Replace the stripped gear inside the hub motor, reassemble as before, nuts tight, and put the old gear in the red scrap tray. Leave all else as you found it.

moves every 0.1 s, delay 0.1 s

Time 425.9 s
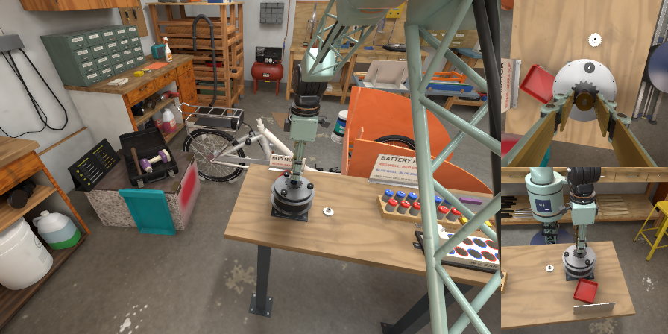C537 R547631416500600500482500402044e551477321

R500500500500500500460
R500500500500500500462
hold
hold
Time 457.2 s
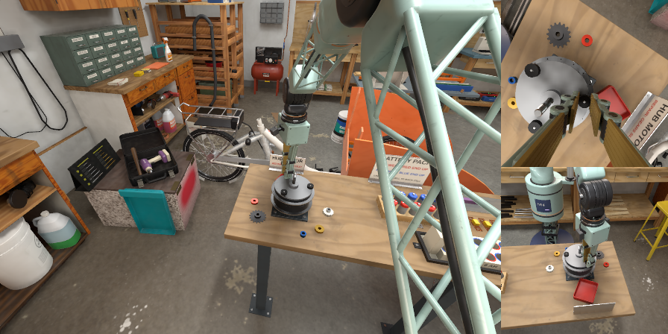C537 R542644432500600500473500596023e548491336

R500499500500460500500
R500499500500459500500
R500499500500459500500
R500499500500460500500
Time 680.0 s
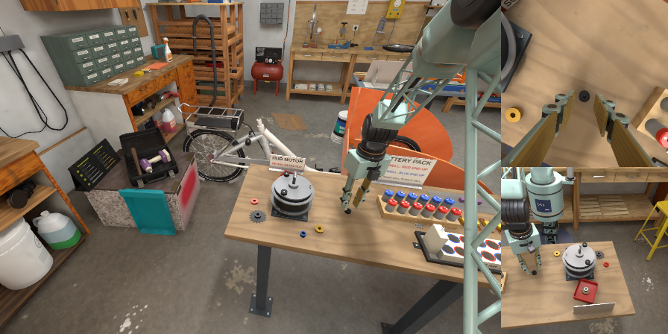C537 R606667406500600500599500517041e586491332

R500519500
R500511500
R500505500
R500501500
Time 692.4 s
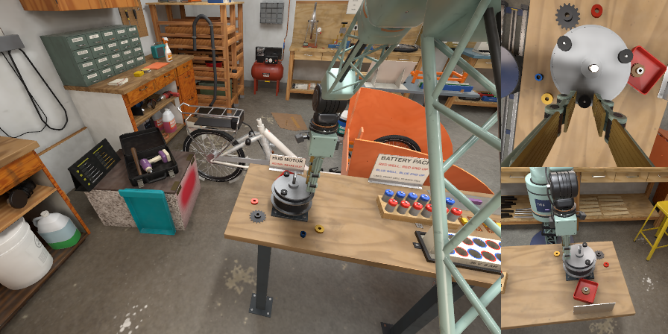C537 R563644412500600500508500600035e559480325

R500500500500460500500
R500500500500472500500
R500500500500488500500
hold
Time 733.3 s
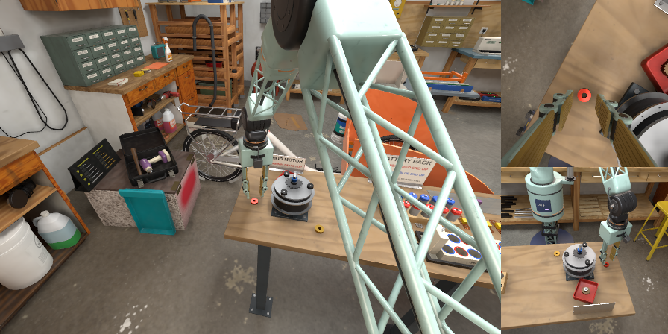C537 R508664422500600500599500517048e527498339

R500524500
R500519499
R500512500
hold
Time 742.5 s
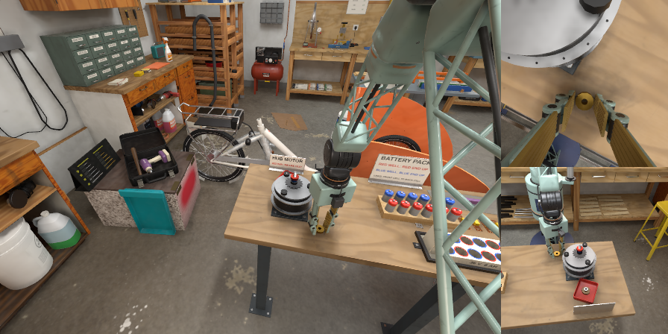C537 R570674383500600500599500517034e565485329

hold
hold
hold
R500483500
R500466500500497500500
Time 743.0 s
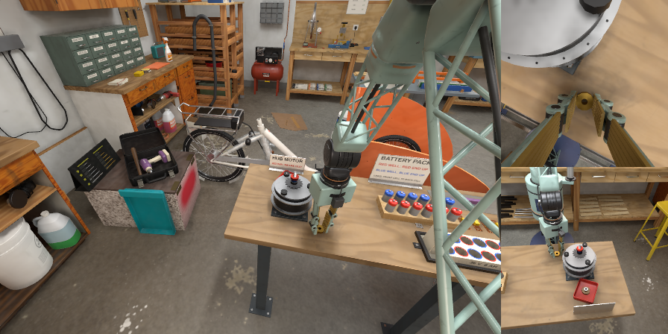C537 R570674383500600500599500517032e565485329

R500457500500483500500
R500461501499468500500
R499460502499460500500
R498457503499459500500
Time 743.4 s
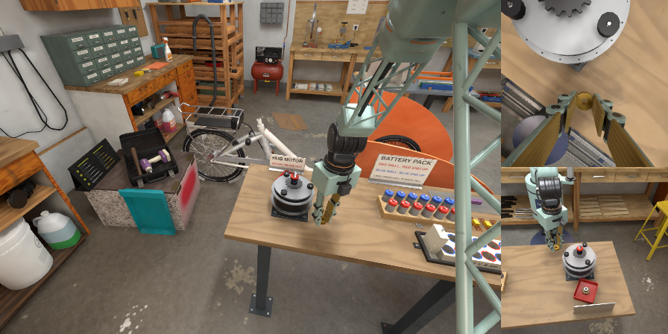C537 R570659383500600501591499541032e564475318

R496458505499460500500
R494460508499460500500
R491461512500460500500
R488463517500460500500
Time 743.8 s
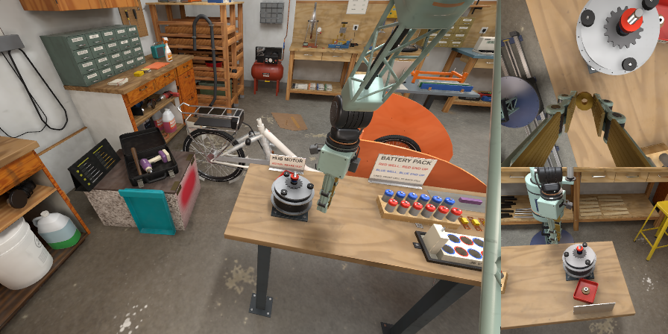C537 R568641386500600500551500586032e562467308

R484468522500459500500
R481474526499459500500
R479480530500460500500
R477485533501460501500
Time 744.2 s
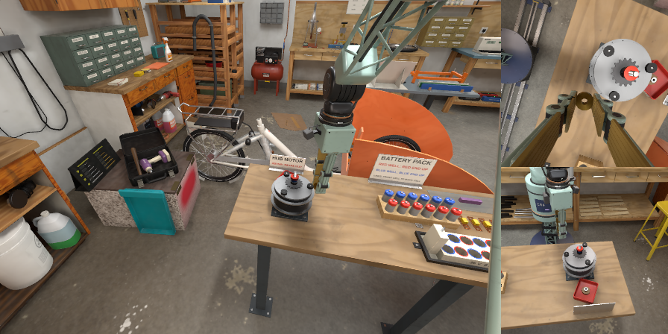C537 R562626394501600500492501600032e559465305

R476491534501460501500
R476496533501460501500
R478501530501459501500
R482505524501459501500
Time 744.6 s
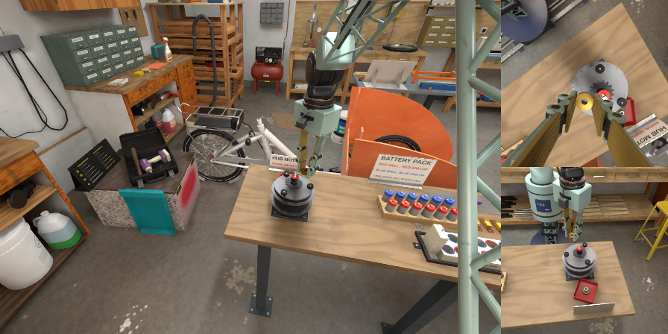C537 R552621408500600499437501577032e554470312

R488509516502460501500
R494511508502463501500
R499506503502477501500
R500502501501492500500
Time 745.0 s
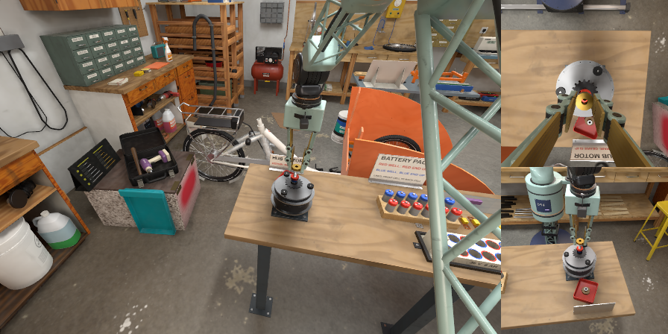C537 R547624416500600499404500528032e551474318

R500500500500499500500
hold
hold
R500502499
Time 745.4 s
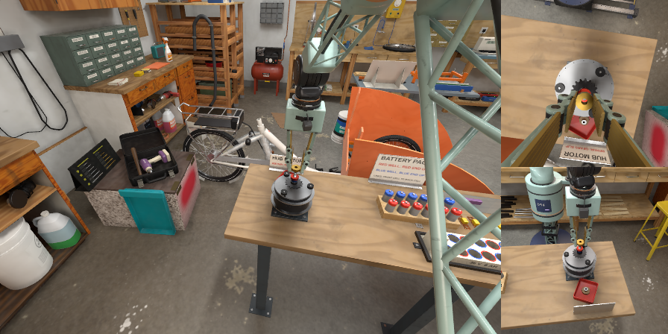C537 R547625416500600500402500521032e551474318

R500505499
R500509500
R500511500
R500512500
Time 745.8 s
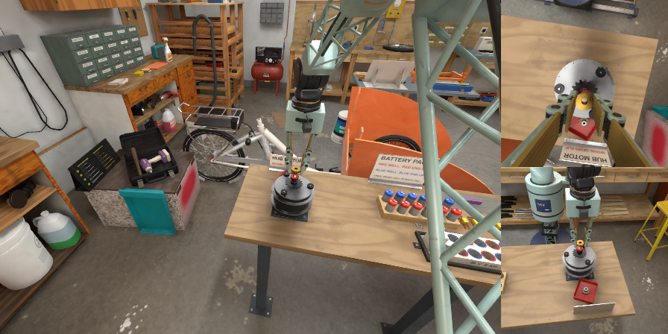C537 R547627416500600500402500521032e551475319

R500510500
R500506500
hold
hold
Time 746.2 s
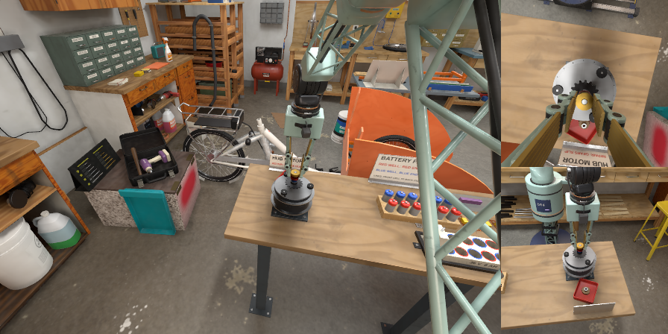C537 R546631416500600500402500521032e551477321

R500502500500517500500
R500502500500535500500
R500502500500542500500
R500502500500542500500
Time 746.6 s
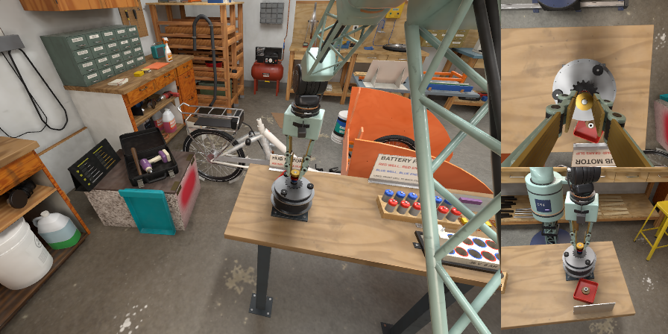C537 R547631416500600500410500545032e551477321

R500502500500541500500
R500502500500541500500
R500502500500541500500
R500502500500541500500
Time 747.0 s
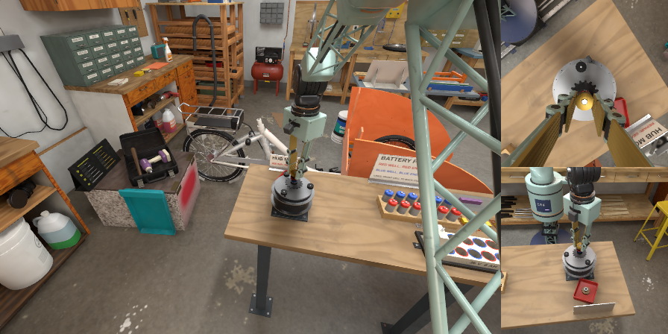C537 R547631416500600500453500588032e551477321

R500502500500542500500
R500502500500542500500
R500502500500542500500
R500502500500542500500
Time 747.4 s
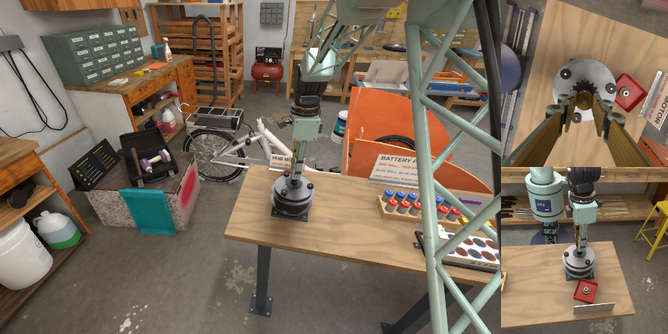C537 R547631416500600500513500599032e551477321

R500502500500542500500
R500502500500542500500
R500502500500542500500
R500502500500542500500
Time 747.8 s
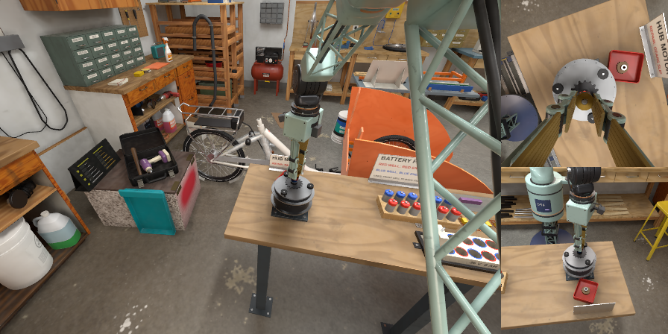C537 R547631416500600500568500573032e551477321

R500502500500542500500
R500502500500542500500
R500502500500542500500
R500502500500542500500
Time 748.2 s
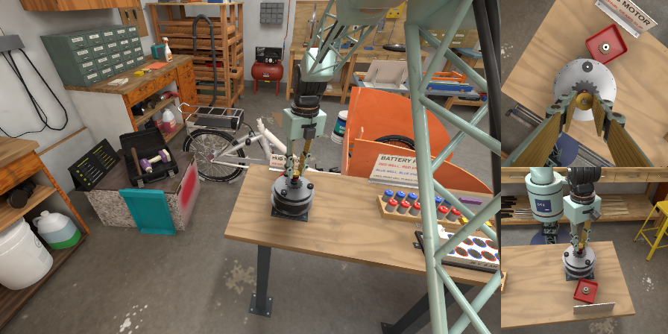C537 R546631416500600500598500519032e551477321

R500502500500542500500
R500502500500542500500
R500502500500542500500
R500502500500542500500
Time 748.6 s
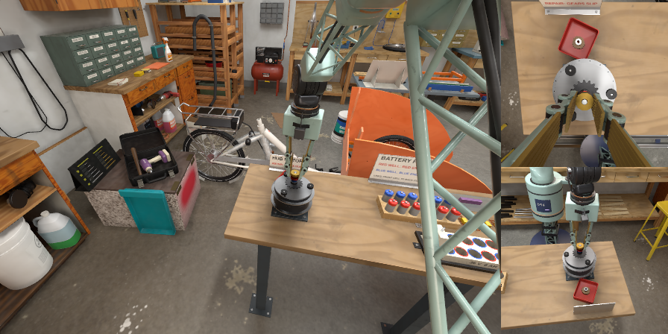C537 R546631416500600500591500458032e551477321

R501502500500542500500
R501502500500542500500
R500502500500542500500
R500502500500542500500
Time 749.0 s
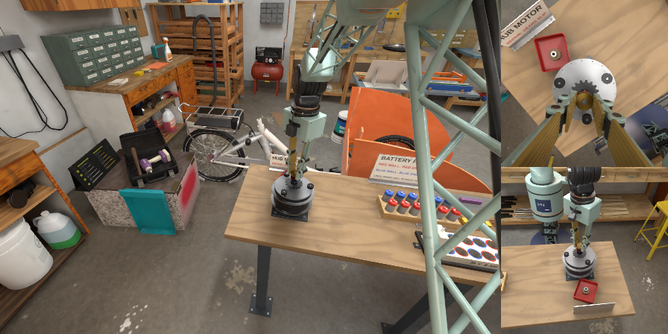C537 R546631416500600500549500413032e551477321

R500502500500542500500
R501502500500542500500
R501502500500543500500
R501502500500543500500
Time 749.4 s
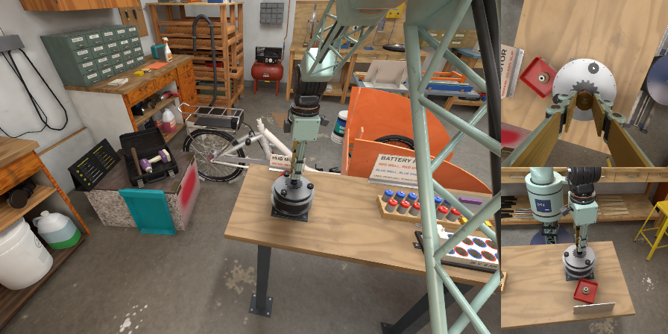C537 R546631416500600500489500401032e551477321

R500502500500542500500
R500502500500542500500
R500502500500542500500
R501502500500537500500
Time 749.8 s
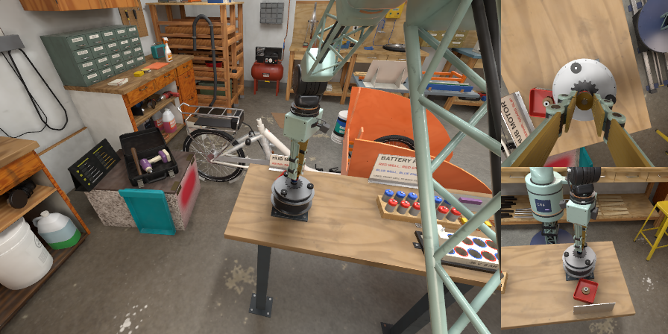C537 R546631416500600500433500426032e551477321

R501501500500521500500
hold
hold
R500502500500501500512
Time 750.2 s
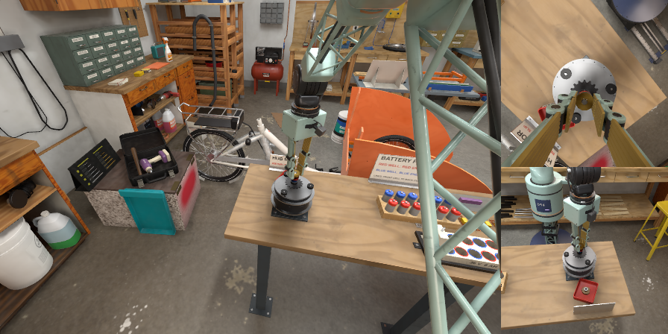C537 R547631416500600500412500453032e551477321

hold
hold
hold
R500499499500499500500
